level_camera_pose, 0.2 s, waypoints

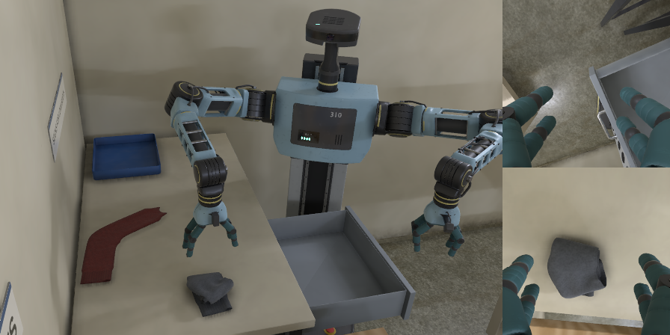R -82 815 1027, 0 100 0, 93 0 38, 110, tips 18 -63 131, 19 63 131, -19 63 131, -19 -63 131. L 508 790 1012, 0 100 -1, -98 0 18, 70, tips 18 43 131, 19 -43 131, -19 -43 131, -19 43 131. Base. Camera 1741, 2 49 87, 100 -3 0
R480704507500600500593500538110t500500500i500500500m500500500r500500500 L627698503500600499402500518070t500500500i500500500m500500500r500500500 B500500500

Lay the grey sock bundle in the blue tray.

R479705505500600500592500538110i500501500m500501500r500499500 L627697503500600499402500518070
